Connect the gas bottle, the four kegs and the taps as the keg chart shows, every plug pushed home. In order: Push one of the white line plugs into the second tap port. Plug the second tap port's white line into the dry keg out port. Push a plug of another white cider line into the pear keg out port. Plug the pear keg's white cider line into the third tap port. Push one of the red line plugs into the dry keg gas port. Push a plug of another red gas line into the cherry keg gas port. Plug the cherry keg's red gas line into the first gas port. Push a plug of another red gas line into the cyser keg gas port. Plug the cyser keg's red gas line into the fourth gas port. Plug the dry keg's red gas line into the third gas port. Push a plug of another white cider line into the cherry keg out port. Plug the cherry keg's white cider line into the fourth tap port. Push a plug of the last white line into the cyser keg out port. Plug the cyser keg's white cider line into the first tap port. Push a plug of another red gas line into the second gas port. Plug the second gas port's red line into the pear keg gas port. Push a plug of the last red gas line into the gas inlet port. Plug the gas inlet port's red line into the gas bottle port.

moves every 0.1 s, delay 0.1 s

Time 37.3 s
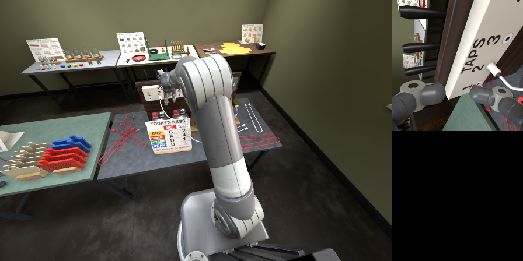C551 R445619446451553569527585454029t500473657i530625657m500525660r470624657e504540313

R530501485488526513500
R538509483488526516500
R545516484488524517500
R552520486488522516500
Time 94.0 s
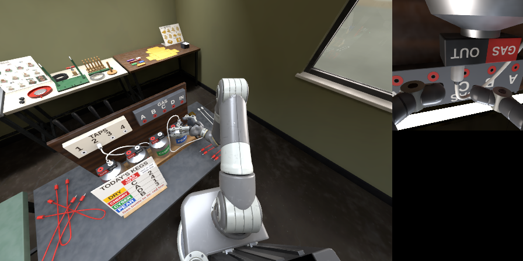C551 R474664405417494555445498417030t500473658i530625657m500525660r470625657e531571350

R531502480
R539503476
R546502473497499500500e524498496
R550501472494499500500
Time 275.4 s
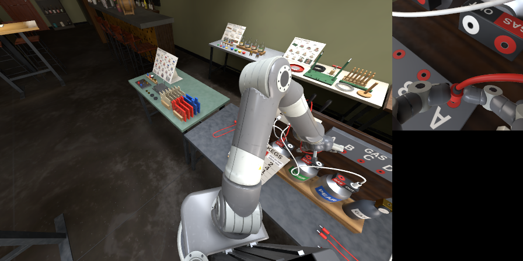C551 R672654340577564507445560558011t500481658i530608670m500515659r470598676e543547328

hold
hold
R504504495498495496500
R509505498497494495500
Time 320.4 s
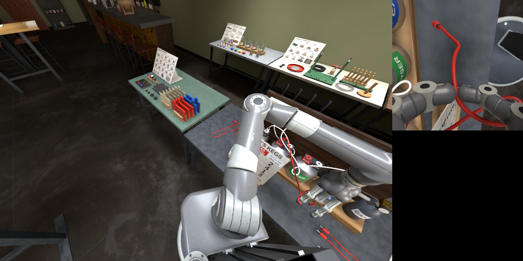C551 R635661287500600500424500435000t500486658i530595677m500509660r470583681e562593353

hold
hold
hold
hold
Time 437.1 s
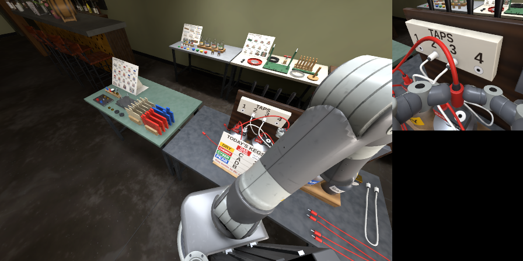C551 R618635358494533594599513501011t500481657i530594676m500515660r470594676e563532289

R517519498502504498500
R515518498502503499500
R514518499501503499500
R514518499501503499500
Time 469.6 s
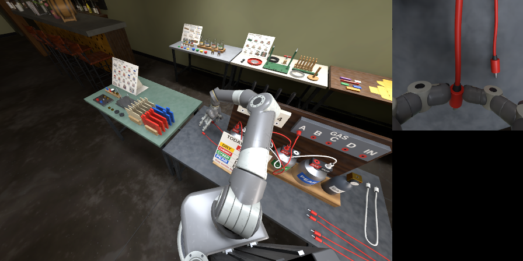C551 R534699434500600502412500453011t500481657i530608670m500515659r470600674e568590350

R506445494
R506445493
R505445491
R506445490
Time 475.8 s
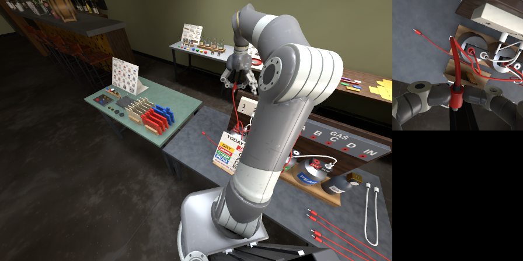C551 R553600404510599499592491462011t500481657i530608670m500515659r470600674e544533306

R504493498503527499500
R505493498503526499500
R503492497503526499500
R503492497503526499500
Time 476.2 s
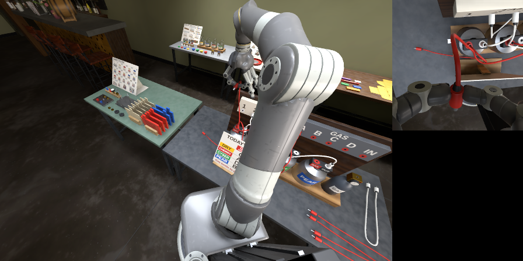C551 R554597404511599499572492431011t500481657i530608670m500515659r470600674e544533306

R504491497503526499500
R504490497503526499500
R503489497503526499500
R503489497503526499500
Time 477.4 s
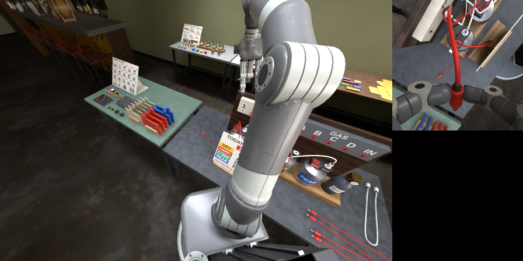C551 R559584399513599499495499400011t500481657i530608670m500515659r470600674e541531303

hold
hold
hold
B495500500
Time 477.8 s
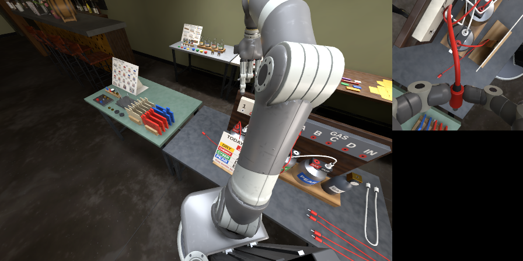C551 R559584399513599498495499400011t500481657i530608670m500515659r470600674e541531303

B484500500
B470500500
R500498496501500500500 B458500500
B449500500
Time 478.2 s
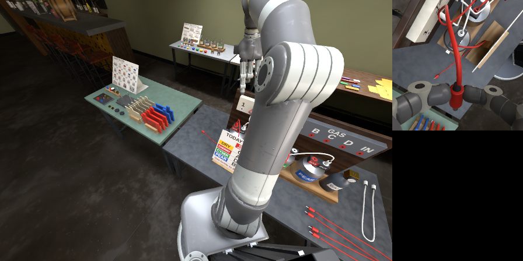C551 R559584398513599498495498400011t500481657i530608670m500515659r470600674e541531302

R500499499 B443500500
B441500500
B443500500
B449500500
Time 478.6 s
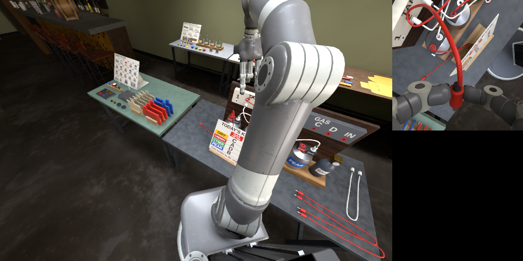C551 R559584399513599499495499400011t500481657i530608670m500515659r470600674e540531303

B459500500
B471500500
B485500500
hold
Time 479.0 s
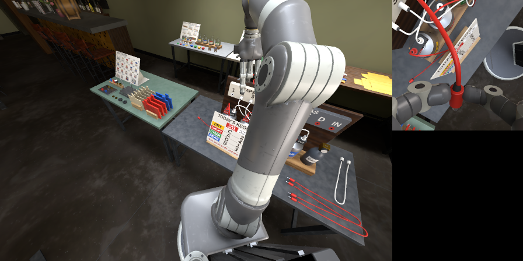C551 R559584399513599499495500400011t500481657i530608670m500515659r470600674e540531303

hold
hold
hold
hold
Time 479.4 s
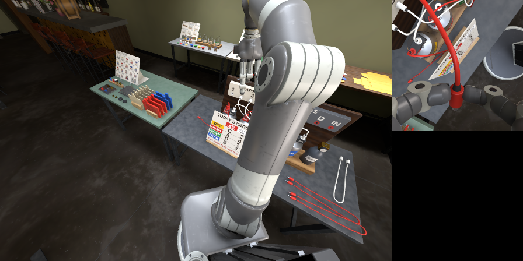C551 R559584399513599499495499400011t500481657i530608670m500515659r470600674e541531302

hold
hold
hold
hold
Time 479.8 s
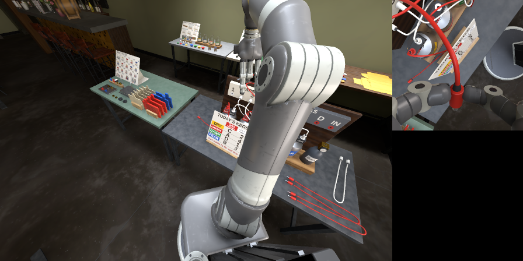C551 R559584399513599499495499400011t500481657i530608670m500515659r470600674e541531302

hold
hold
hold
hold
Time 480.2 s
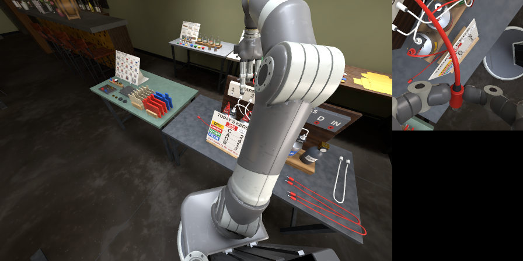C551 R559584399513599499495499400011t500481657i530608670m500515659r470600674e541531302

R510500496
R522501491500499500500
R536501486503495500500
R544500483506491499500
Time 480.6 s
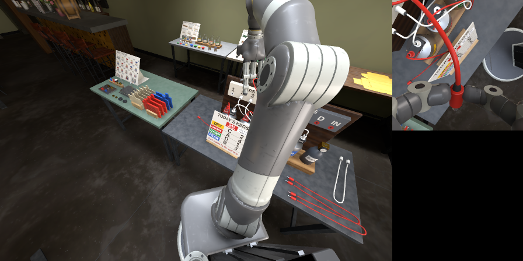C551 R564584397513599499496499400011t500481657i530608670m500515659r470600674e541530301

R547500481510487497500
R546502482513484495500
R543505484515483493500
R539506487516483491500
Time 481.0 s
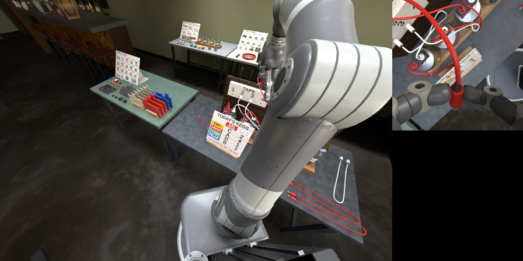C551 R586585389517597518519515403011t500481657i530608670m500515659r470600674e539525282

R535508489516485489500
R533511490516487488500
R532514490516490488500
R532516491515493487500
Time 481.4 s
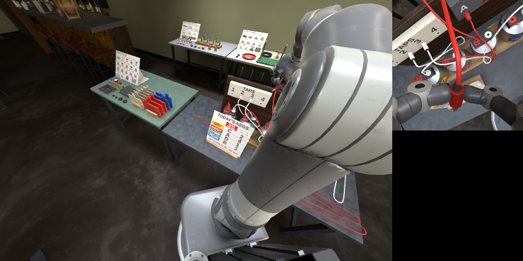C551 R602590385525586544543531415011t500481657i530608670m500515659r470600674e532523269

R532519492514496486500
R532522493513498486500
R533525493510500486500
R532528494508502486500
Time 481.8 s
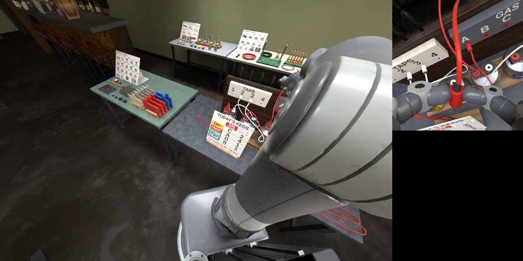C551 R615597382536572560554536424011t500481657i530608670m500515659r470600674e530523265

R525524496506504488500
R518518498503504491500
R514516498502503493500
R512514498501503494500
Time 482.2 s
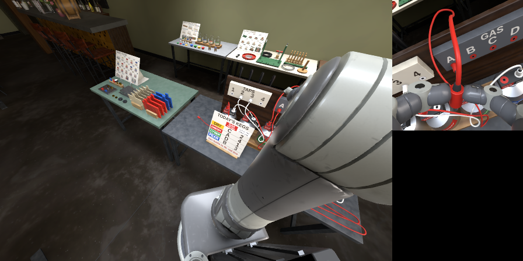C551 R627607380551559563557532425011t500481657i530608670m500515659r470600674e535523269

R510511499500503495500
R514515499500503493500
R520523498499505490500
R527533500498508486500e512506541
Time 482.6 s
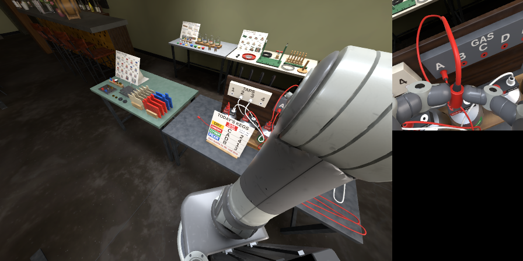C551 R634613379559553561556526422011t500481657i530608670m500515659r470600674e539524276

R531539500496510483500e513512557
R535545500495511480500e515519573
R533546502495511481500e520525571
R530543501496510485500e523530564
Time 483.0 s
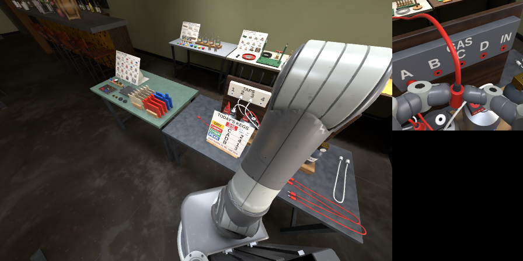C551 R647630378577540549550509414011t500481657i530608670m500515659r470600674e546531301

R528543500497508488500
R525542504499505493500
R522541505500502497500
R517532503
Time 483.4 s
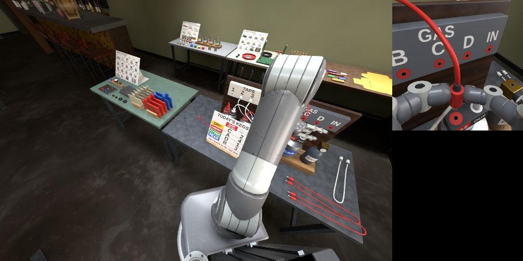C551 R659648379587531539542499409011t500481657i530608670m500515659r470600674e556546322

R510521502
R505511502
hold
hold
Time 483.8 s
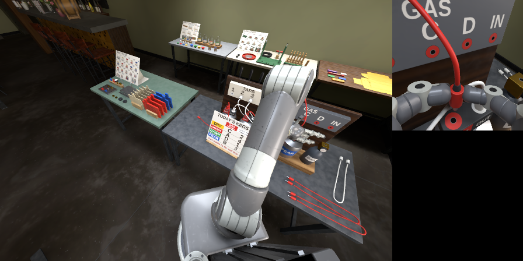C551 R663656380587530540542498409011t500481657i530608670m500515659r470600674e559551327

hold
hold
hold
hold
R500506500
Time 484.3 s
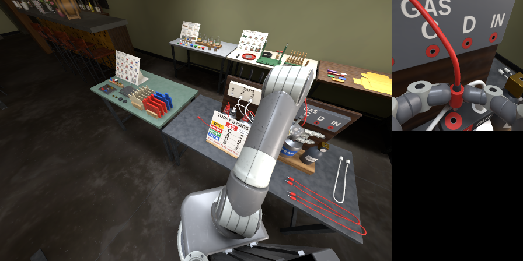C551 R663656380587530540542499409011t500481657i530608670m500515659r470600674e559551327

R500513501
R500516501
R500515500
R499511499t500514492m500477486r500499500
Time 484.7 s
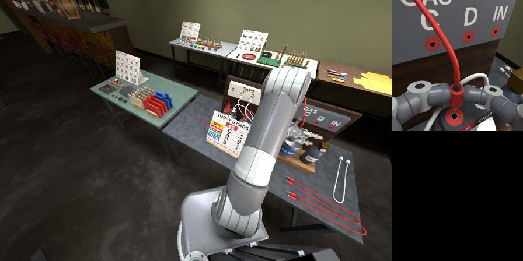C551 R663661380587530540542498409011t500481657i530608670m500515659r470600674e561554330

R499508500
R500507500500501501500
R500506500r500497501
R500505500500500500500
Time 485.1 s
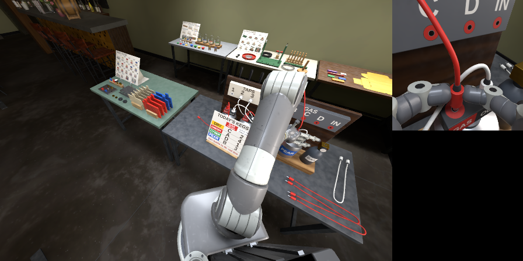C551 R663665380587530539541499409011t500481657i530608670m500515659r470599675e562556332

R500506500
R500506500t500514493r500498501
R500506500
R500504500
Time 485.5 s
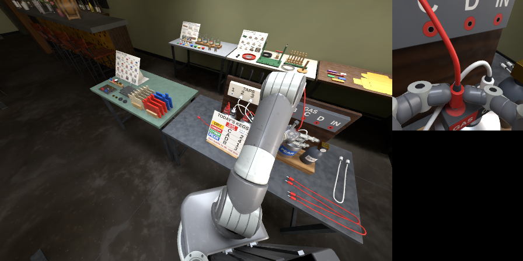C551 R663666380587530539541499409011t500481657i530608670m500515659r470596676e563558333

R500503500
hold
hold
R500502500t500512493i500501499m500479488r500502499
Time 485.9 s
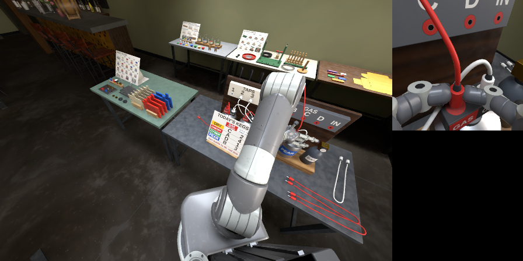C551 R663667381587530539541499409011t500481657i530608670m500515659r470595676e563558333

R500501500499500501500t500506497i500505496m500489494r500514492
R500501500496499505500t500499500i500510492m500501499r500520488
R500500500493498509500t500496501i500512491m500506501r500521487
R500500499491498512500t500496501m500506501r500519486
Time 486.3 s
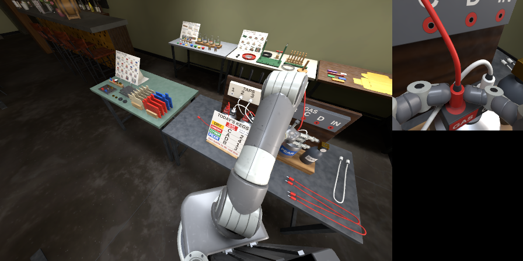C551 R663667380584538538543497410015t500479657i530611668m500517660r470613666e562555330

R500500499491498512500t500496501i500509493m500505501r500511491
R500499500491498512500i500505496m500502500r500507494
R500499500491498512500i500505496
R500499500491498512500t500498501i500505496
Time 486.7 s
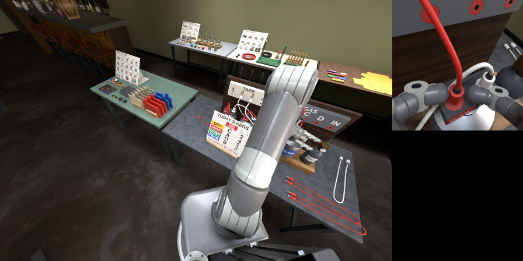C551 R663667380576555535545494411022t500477657i530616664m500522660r470624657e561550326

R500500500491498512500i500505496
R499500500494499508500t500499501i500505496
Ri500505496
hold
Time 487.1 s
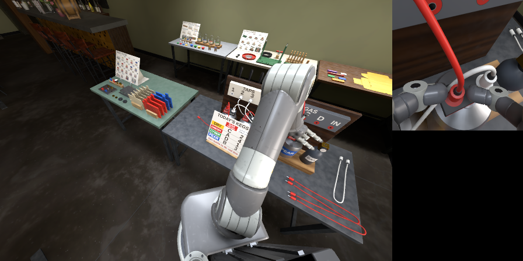C551 R663667380567568530548491413023t500476658i530622659m500521660r470625656e557548325

Rt500504500m500496500
Rt500505500m500495500
Rt500505500m500495500
Rt500505500m500499500
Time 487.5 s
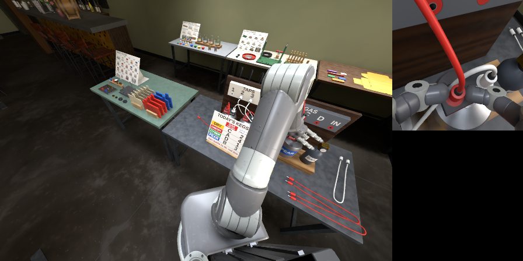C551 R663667380567568530548491413018t500478658i530625657m500518660r470625656e557548325

Rt500500499
Rt500504497i500498502m500492496r500497502
Rt500509494i500494505m500483491r500493506
Rt500515491i500493506m500476486r500493506
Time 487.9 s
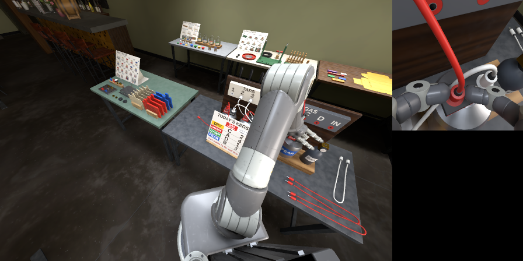C551 R663667380567568530548491413014t500479658i530623658m500516659r470622659e557548325

Ri500493506r500492506
R500499499t500515492i500492506r500492506
R500498499i500492506m500479488r500492506
R500493499t500516492i500492506r500492505
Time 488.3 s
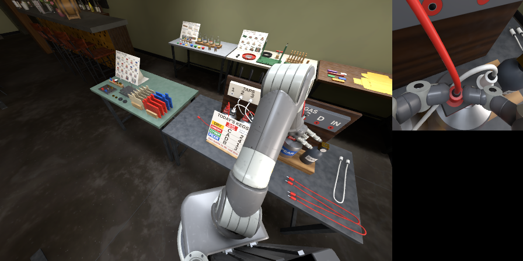C551 R663667380566568530548491413012t500479658i530613666m500514659r470613666e557548325

R500488499t500516491i500492505r500492505
R500484499m500478488r500492505
R500483499i500497502r500492505
R501484500i500495502r500492504
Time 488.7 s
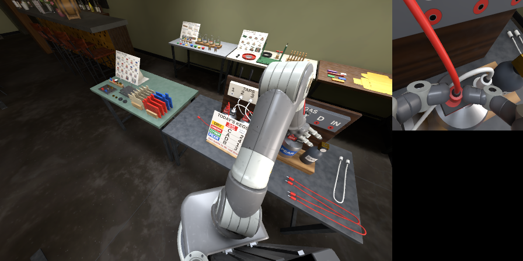C551 R663662380567568530548491413011t500480658i530606671m500514659r470605671e555547324

R501486500t500516491i500495503m500478487r500492504
R499492501i500497502r500494503
R500497500i500496502
R500500500i500498501r500498501
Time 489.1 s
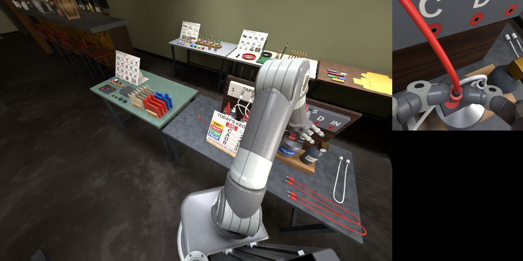C551 R663657380567568530548491413011t500480658i530602673m500514659r470596676e551545323

hold
Ri500499500
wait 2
R499500500i500497501
hold
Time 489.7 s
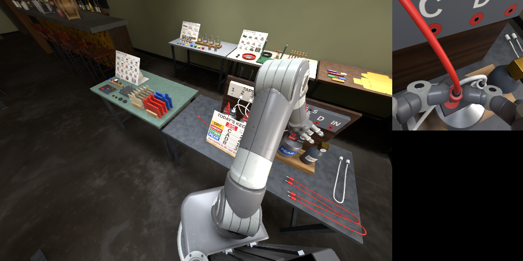C551 R663657380567568530548491413011t500480658i530598675m500514659r470595676e551545324

hold
hold
R500490500499499498500
R500478500498497495500
R500471500496493489500
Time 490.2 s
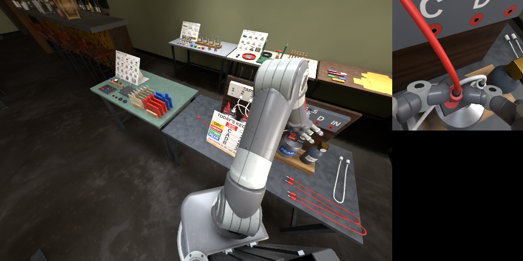C551 R662654380568567530549489414011t500480658i530596676m500514659r470595676e548543322

R502471499493490483500
R504478499492488481500
R505486500492487480500
R507491499493486479500
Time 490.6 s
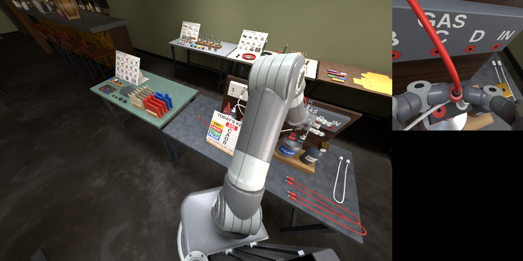C551 R664644380576555535556471423011t500480658i530596676m500514659r470595676e545541320

R507495499493485480500
R509496499494484481500
R511496499495483481500
R514496498495483481500
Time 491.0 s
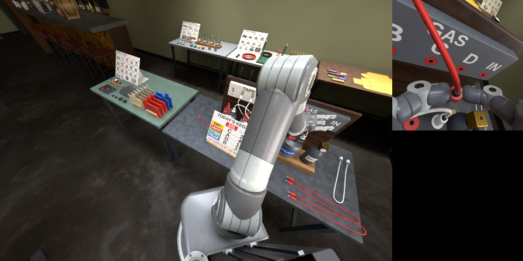C551 R667640380581536547559445441011t500480658i530596676m500514659r470595676e551542319

R515495497496482481500
R515494497496482482500
R517494497496481483500
R517494497497481483500e534520503
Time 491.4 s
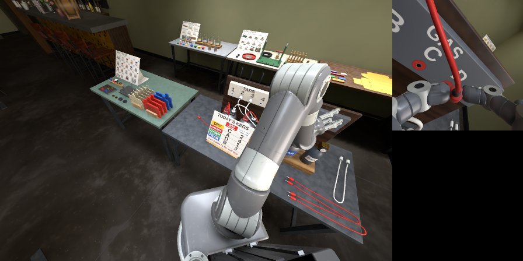C551 R673637379573518565553425461011t500480658i530596676m500514659r470595676e563547320

R517494496498481483500
R517494496498480483500
R517494494498480483500
R514495494498479484500
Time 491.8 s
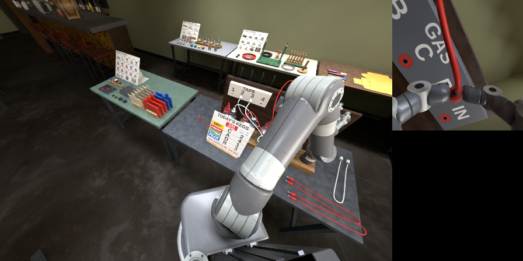C551 R680633378551504586538409482011t500480658i530596676m500514659r470595676e582557319

R511496494499479484500
R508498493499479484500
R506500493499479485500
R502503493499479485500
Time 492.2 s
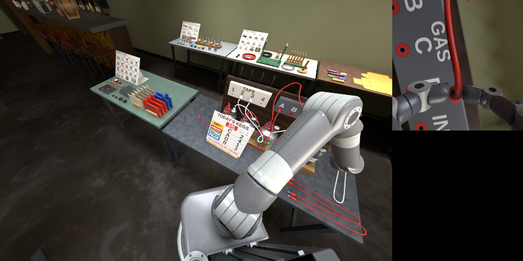C551 R684632376522498597519402494011t500480658i530596676m500514659r470595676e597568313

R498508493499479485500
R496517494499479485500
R495525496499480486500e527540490
R497530500499484489500e523541494
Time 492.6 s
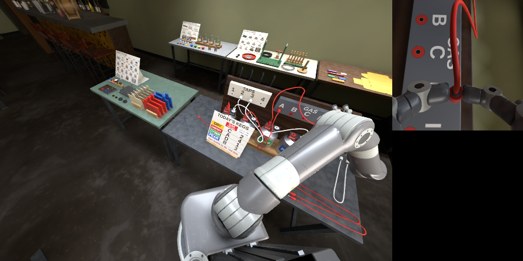C551 R682637374491499600497400499011t500480658i530596676m500514659r470595676e610582307

R499532504499488492500e519540496
R501526504500492496500
R502519503500497498500
R501513503500499499500
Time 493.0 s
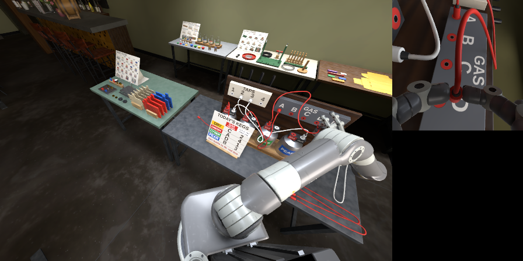C551 R681649374475502597487401499011t500480658i530596676m500514659r470595676e615594306

R500509503
R501505501
hold
hold
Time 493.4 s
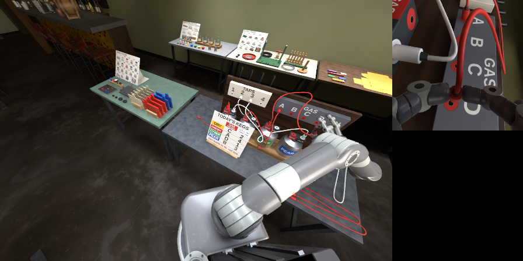C551 R681654376473502596486401498011t500480658i530596676m500514659r470595676e616599306

hold
R503500506499502501500
R506500511499503502500
R507500514499502502500
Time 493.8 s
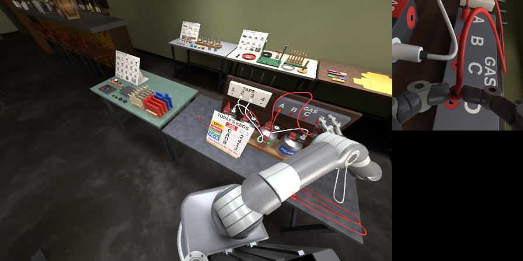C551 R682653376475502597487401499011t500480658i530596676m500514659r470595676e616599306

R508500513499502501500
R506500509
R503499506
R503499504
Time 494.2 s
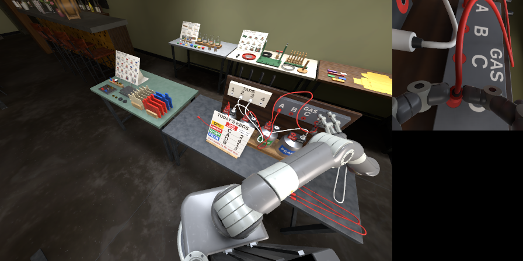C551 R685654382477503597489401501011t500480658i530596676m500514659r470595676e616602308

R503500504
R503500505
R503499506
R502499506
